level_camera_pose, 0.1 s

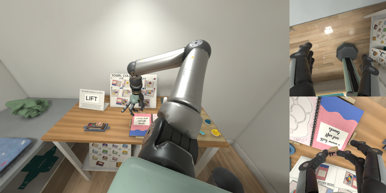R -49 459 524, 1 100 1, -91 1 -41, 20, tips 0 -33 145, 23 41 147, 0 4 139, -23 102 130. L -562 305 -190, 0 100 0, 32 0 95, 126, tips 0 76 145, 23 -74 147, 0 -74 147, -23 -74 147. Base. Head -71 33. Camera 568, 0 54 84, 100 0 0
R488615381501600501409501459020t500500500i500500500m500500500r500500500 L360576202500600500532500595126t500500500i500500500m500500500r500500500 B500500500 E500500

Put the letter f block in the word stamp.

R488615381500600501409500459005t500507499m500494497r500502498 L360576203500600500533500595126
